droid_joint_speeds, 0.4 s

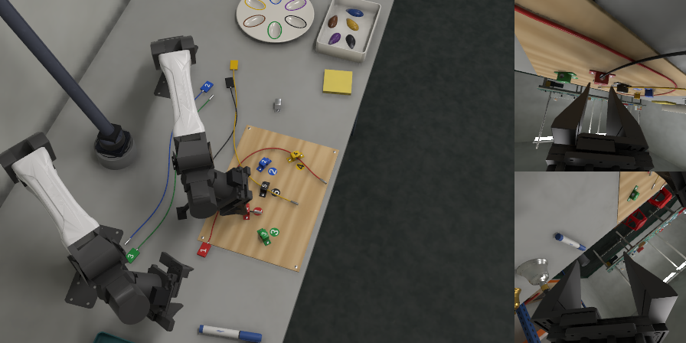R joints -37 -26 133 43 47 -8, 302 -344 132, 71 32 -63, 7 86 51, 75. L joints 64 45 67 61 135 78, 355 -87 35, 68 23 -69, -32 95 1, 33. Camera 578 -748 1340, -14 50 -86, 97 25 -1

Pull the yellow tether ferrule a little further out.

[0.00, 0.00, 0.00, 0.00, 0.00, 0.00, 0.00, -0.40, -0.32, 0.44, -0.82, -0.38, -1.15, 0.66]
